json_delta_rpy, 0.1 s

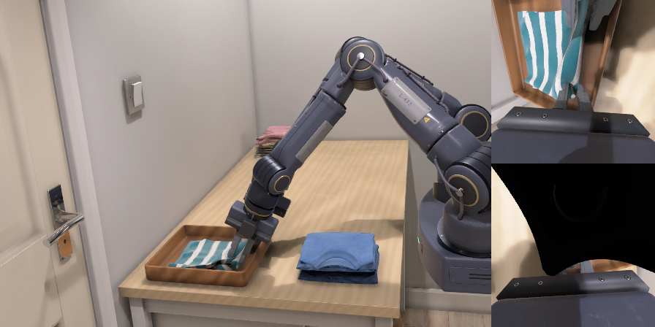R 584 65 44, 40 37 -84, 90 0 43, 20. L 589 178 41, 44 0 -90, -90 0 -44, 17. Base. Camera 190 1355 634, 28 -92 -28, -96 -27 -8

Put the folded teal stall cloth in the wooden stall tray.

{"right": {"position": {"x": -0.7, "y": 0.3, "z": 0.5}}, "left": {"position": {"x": -0.3, "y": -0.1, "z": 0.0}, "rotation": {"roll": -0.1, "pitch": 0.1, "yaw": 0.0}, "grip": 0.21}}
